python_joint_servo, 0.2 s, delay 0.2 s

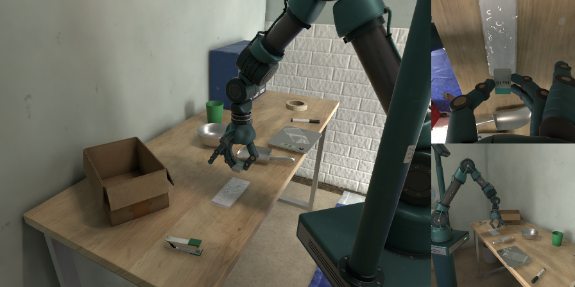R joints -38 28 121 0 31 -5, 387 288 77, 0 0 -100, 73 68 0, 25, tips 0 -23 144, 35 88 141, 12 20 147, -12 20 146, -35 88 141. Camera -432 592 580, 86 -24 -44, -26 -96 0
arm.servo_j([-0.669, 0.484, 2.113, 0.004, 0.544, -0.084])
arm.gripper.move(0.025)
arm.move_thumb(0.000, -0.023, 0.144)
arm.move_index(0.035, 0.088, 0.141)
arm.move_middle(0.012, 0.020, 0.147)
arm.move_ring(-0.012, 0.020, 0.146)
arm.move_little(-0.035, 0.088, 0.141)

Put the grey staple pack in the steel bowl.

arm.servo_j([-0.641, 0.440, 2.112, -0.002, 0.512, -0.104])
arm.gripper.move(0.011)
arm.move_thumb(0.000, -0.015, 0.142)
arm.move_index(0.035, 0.087, 0.141)
arm.move_middle(0.012, 0.014, 0.145)
arm.move_ring(-0.012, 0.014, 0.144)
arm.move_little(-0.035, 0.087, 0.141)
